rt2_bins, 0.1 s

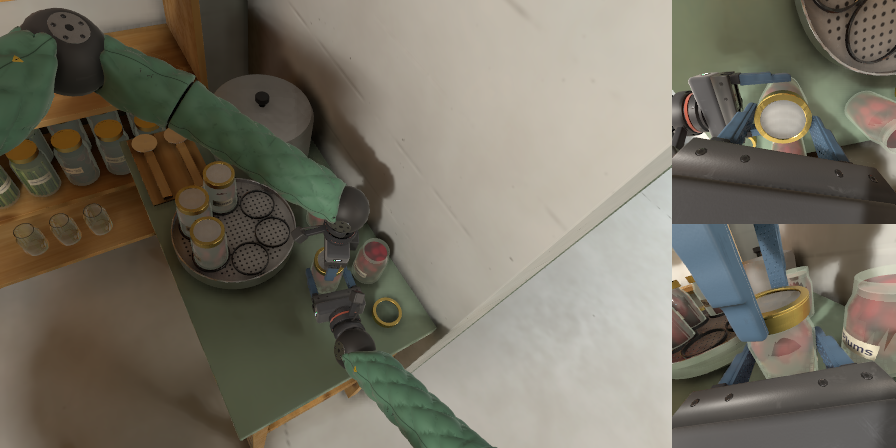R 817 -9 881, 58 80 -17, 81 -59 0, 76. L 817 -8 940, 0 1 -100, 78 62 0, 74. Base. Camera 374 -191 1811, 51 22 -83, 61 -78 16

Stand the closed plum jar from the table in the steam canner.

0 128 128 128 128 128 128 102 128 127 128 128 128 129 176 128 128 128
